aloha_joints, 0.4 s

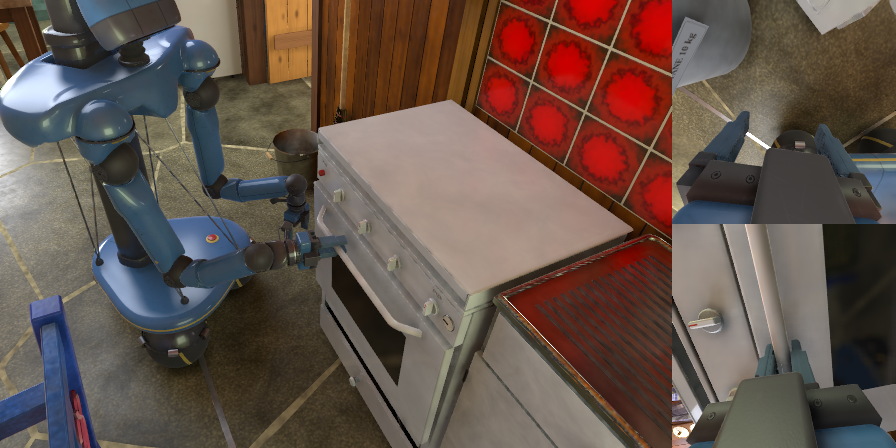R joints 4 15 113 52 -55 52, 662 -112 653, 81 58 -4, -3 -3 -100, 22. L joints 3 -5 116 0 -111 -15, 394 232 324, 0 0 -100, -21 -98 0, 94. Torso joints 172. Camera 921 -1063 1564, -21 73 -65, 95 31 4
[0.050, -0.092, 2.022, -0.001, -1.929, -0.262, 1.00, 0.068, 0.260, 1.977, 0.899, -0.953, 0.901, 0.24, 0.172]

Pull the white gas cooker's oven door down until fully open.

[0.050, -0.092, 2.024, -0.001, -1.932, -0.262, 1.00, 0.260, 0.095, 2.104, 1.083, -1.071, 0.765, 0.00, 0.172]
